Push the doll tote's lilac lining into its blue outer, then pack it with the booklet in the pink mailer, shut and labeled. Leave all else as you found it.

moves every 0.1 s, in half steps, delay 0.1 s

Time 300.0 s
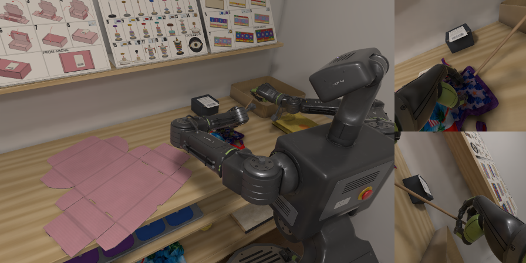C535 R578645543470552580429432518000t520536607i521552608m507545563r490542556l478541551e679624471 L540677500516596521564506423029t516474624i523430625m506429625r491460560l479460554e491621420

Lr499500502
Li500501500r500500503l500501502
Ll500501502
Lr500500502
hold
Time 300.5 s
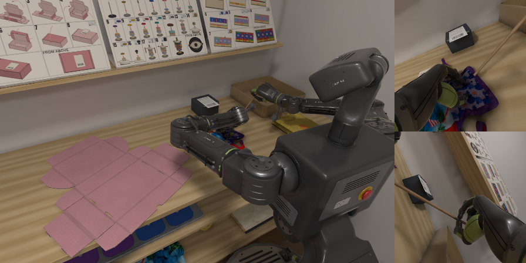C535 R578646543470552580429432518000t520536607i521552608m507545563r490542556l478542551e679624471 L540677500516596521564506423028t516474624i524431625m506430625r490459564l479461558e491621420

Ll501500501
Lr500500501
hold
Lt499519501i497485501m498487501r500503495l500501497
Lt499528501i497481501m498483502
Li498481500m498483501
Lt499519499i499486499m499484500
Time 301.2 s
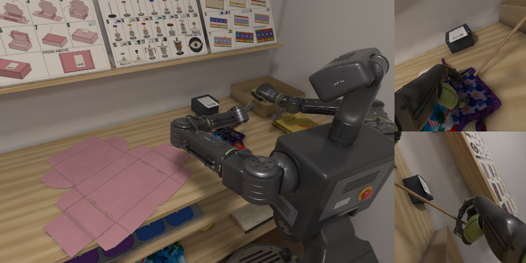C535 R578645543470552580429432518000t520536607i521552608m507545563r490542556l478542551e679624471 L540677500516596521564506423060t516491625i521416626m505417627r490462560l479462555e491621420

Li500490500m500487499
Lt499505499i500493500m500491499
Lt499501500
hold
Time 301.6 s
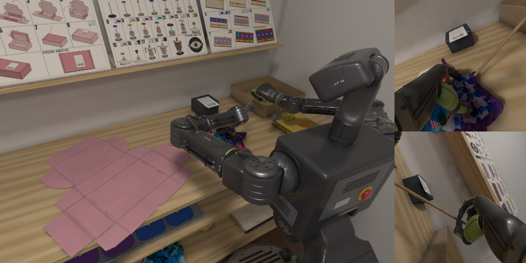C535 R578646543470552580429432518000t520536607i521552608m507545563r490542556l478542551e679624471 L540677500516596521564506423085t516503624i521403626m504403626r490462559l479462555e491621420

hold
hold
R499500490500502500500 L499500498
R499502480500504500500
R500504469500506500500
